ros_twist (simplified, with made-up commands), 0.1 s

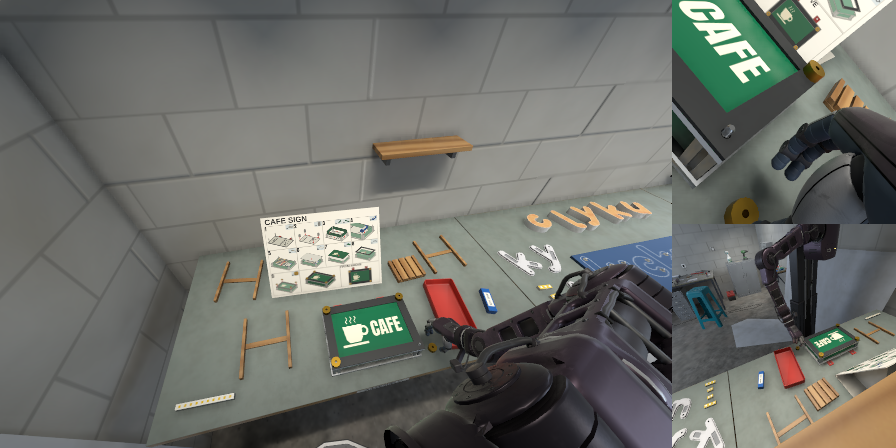R 240 -439 880, 0 -1 -100, 100 -8 0, 39, tips 12 13 105, 20 65 106, 5 66 105, -8 34 55, -18 32 50. Base. Head -28 42. Camera 124 -43 1608, 66 -34 -67, -47 -89 0

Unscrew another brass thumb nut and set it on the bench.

twist: {linear: {x: 0.087, y: -0.002, z: 0.120}, angular: {x: -0.01, y: 0.00, z: 0.62}}
gripper: {position: 0.039}
thumb: {thumb_x: 0.000, thumb_y: 0.000, thumb_z: 0.000}
index: {index_x: 0.000, index_y: 0.000, index_z: 0.000}
middle: {middle_x: 0.000, middle_y: 0.000, middle_z: 0.000}
ring: {ring_x: 0.000, ring_y: 0.000, ring_z: 0.000}
little: {little_x: 0.000, little_y: 0.000, little_z: 0.000}
cmd_vel: {linear: {x: 0.000, y: 0.000}, angular: {z: 0.00}}
head: {pan: 0.00, tilt: 0.00}
